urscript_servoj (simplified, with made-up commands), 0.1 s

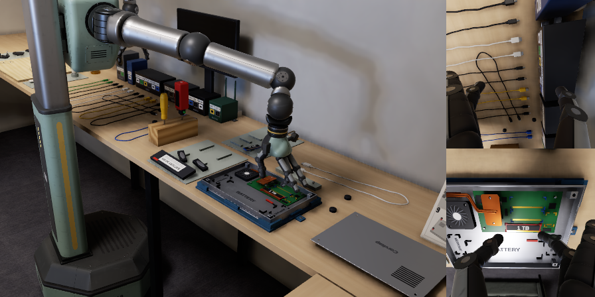R joints 85 67 -122 24 -73 31 126, 374 -793 854, -2 0 -100, 29 -96 -1, 59, tips 0 -39 145, 23 102 129, 0 38 146, -23 103 129. L joints 139 78 -137 134 -85 7 -38, 358 376 965, 0 0 -100, 100 0 0, 125, tips 0 72 145, 23 -101 131, 0 -70 147, -23 -101 131. Torso joints 728. Base. Camera -400 -1792 1532, 46 78 -42, 87 -50 2
right: servoj([1.4917, 1.1630, -2.1226, 0.4207, -1.2691, 0.5406, 2.1970])
right: rq_move(135)
right: set_thumb([0.000, -0.039, 0.145])
right: set_index([0.023, 0.102, 0.129])
right: set_middle([0.000, 0.038, 0.146])
right: set_ring([-0.023, 0.103, 0.129])
left: servoj([2.4254, 1.3655, -2.3886, 2.3433, -1.4788, 0.1218, -0.6576])
left: rq_move(3)
left: set_thumb([0.000, 0.072, 0.145])
left: set_index([0.023, -0.101, 0.131])
left: set_middle([0.000, -0.070, 0.147])
left: set_ring([-0.023, -0.101, 0.131])
set_torso([0.728])
set_base([0.000, 0.000, 0.0000])

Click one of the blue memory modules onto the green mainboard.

right: servoj([1.6183, 1.2928, -2.0507, 0.7272, -1.2973, 0.3187, 2.0618])
right: rq_move(132)
right: set_thumb([0.000, -0.040, 0.145])
right: set_ring([-0.023, 0.102, 0.129])
left: servoj([2.4272, 1.3653, -2.3883, 2.3424, -1.4799, 0.1238, -0.6585])
left: rq_move(39)
left: set_thumb([0.000, 0.061, 0.145])
left: set_index([0.023, -0.103, 0.129])
left: set_middle([0.000, -0.060, 0.147])
left: set_ring([-0.023, -0.103, 0.129])
set_torso([0.727])
set_base([0.000, 0.000, 0.0003])
